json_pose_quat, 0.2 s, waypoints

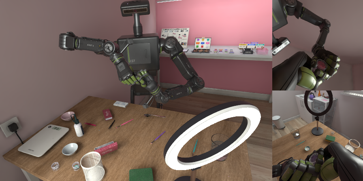R 445 20 283, -24 49 -83, 97 17 -18, 1, tips 13 30 123, 18 47 122, 6 46 61, -10 43 56, -22 42 51. L 454 18 335, 66 -27 70, 69 59 -42, 0, tips 23 -33 123, 17 -48 122, 6 -45 59, -10 -43 56, -22 -42 51. Base. Camera 1202 111 621, -89 -12 -45, -10 99 -8
{"right": {"position": [0.445, 0.020, 0.283], "rotation": [0.266, -0.633, -0.718, -0.110], "gripper": 0.001, "thumb": [0.013, 0.030, 0.123], "index": [0.018, 0.047, 0.122], "middle": [0.006, 0.046, 0.061], "ring": [-0.010, 0.043, 0.056], "little": [-0.022, 0.042, 0.051]}, "left": {"position": [0.454, 0.018, 0.335], "rotation": [0.805, -0.047, 0.385, -0.448], "gripper": 0.000, "thumb": [0.023, -0.033, 0.123], "index": [0.017, -0.048, 0.122], "middle": [0.006, -0.045, 0.059], "ring": [-0.010, -0.043, 0.056], "little": [-0.022, -0.042, 0.051]}, "base": [0.000, 0.000, 0.000]}

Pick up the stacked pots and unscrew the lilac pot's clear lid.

{"right": {"position": [0.445, 0.022, 0.283], "rotation": [0.256, -0.639, -0.715, -0.119], "gripper": 0.000, "thumb": [0.020, 0.070, 0.104], "index": [0.025, 0.015, 0.099], "middle": [0.006, 0.045, 0.064], "little": [-0.021, 0.042, 0.052]}, "left": {"position": [0.457, 0.017, 0.335], "rotation": [0.807, -0.058, 0.392, -0.438], "thumb": [0.020, -0.071, 0.104], "index": [0.024, -0.018, 0.101], "middle": [0.006, -0.045, 0.063], "ring": [-0.010, -0.043, 0.057]}}
